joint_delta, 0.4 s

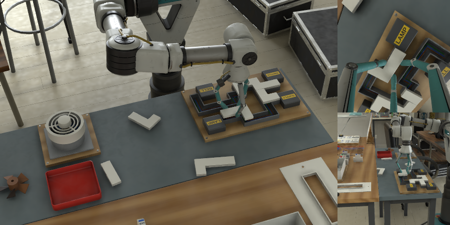R joints 107 9 -98 98 -81 82 86, 411 127 51, 1 1 -100, -100 -4 -1, 40, tips 0 -28 199, 22 13 199, -22 13 199. Torso joints 277. Camera 1679 -414 1372, -69 17 -70, 27 96 -3

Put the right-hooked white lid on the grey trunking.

R493500493504489492503485t500506499i498495499m502495499
